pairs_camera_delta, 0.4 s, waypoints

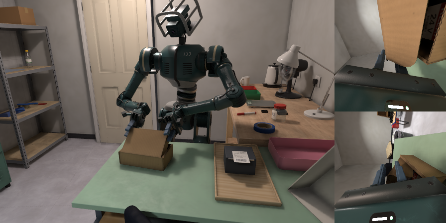R -193 99 1085, -30 54 -79, -21 77 60, 26. L 3 112 1022, -29 54 -79, 41 82 40, 26. Base. Camera 1393, -3 -95 -31

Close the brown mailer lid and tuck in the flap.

R: position x=+5 y=+4 z=+4 rotation rx=+0.0 ry=-0.1 rz=-0.4 | L: position x=-2 y=+4 z=+5 rotation rx=+0.1 ry=+0.6 rz=-0.1 | base forward=+0 left=+0 turn_left=+0.0
